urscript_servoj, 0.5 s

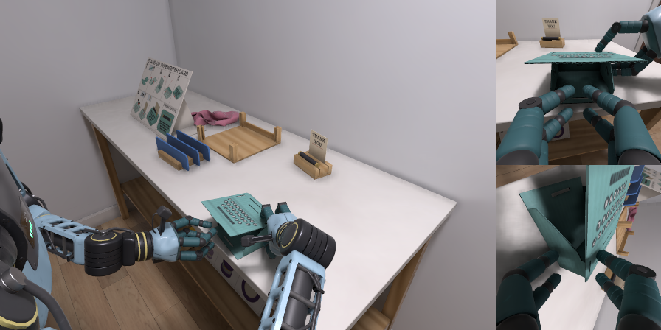R joints 18 31 -26 102 68 -58 -38, 526 -79 53, 38 72 -58, 29 51 81, 48, tips 19 -33 131, 19 31 131, -19 33 131, -19 -33 131. L joints -3 25 -63 121 -59 -61 163, 404 16 39, 94 -16 -29, -17 -99 0, 9, tips 19 13 131, 19 -13 131, -19 -16 132, -19 15 132. Torso joints 666. Base. Camera 166 -427 528, 54 66 -52, 77 -64 -2
servoj([0.3146, 0.5415, -0.4475, 1.7779, 1.1849, -1.0156, -0.6622]) # right
rq_move(144) # right
set_thumb([0.019, -0.033, 0.131]) # right
set_index([0.019, 0.031, 0.131]) # right
set_middle([-0.019, 0.033, 0.131]) # right
set_ring([-0.019, -0.033, 0.131]) # right
servoj([-0.0497, 0.4420, -1.1053, 2.1053, -1.0212, -1.0640, 2.8377]) # left
rq_move(235) # left
set_thumb([0.019, 0.013, 0.131]) # left
set_index([0.019, -0.013, 0.131]) # left
set_middle([-0.019, -0.016, 0.132]) # left
set_ring([-0.019, 0.015, 0.132]) # left
set_torso([0.666])
set_base([0.000, 0.000, 0.0000])

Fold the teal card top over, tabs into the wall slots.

servoj([0.2692, 0.5482, -0.4464, 1.8024, 1.1500, -0.9329, -0.7302]) # right
rq_move(146) # right
set_index([0.019, 0.030, 0.131]) # right
servoj([0.0340, 1.0360, -0.9904, 2.4349, -0.4134, -0.7299, 2.6617]) # left
rq_move(200) # left
set_thumb([0.019, 0.020, 0.131]) # left
set_index([0.019, -0.020, 0.131]) # left
set_middle([-0.019, -0.020, 0.131]) # left
set_ring([-0.019, 0.021, 0.131]) # left
set_base([0.000, 0.000, -0.0001])
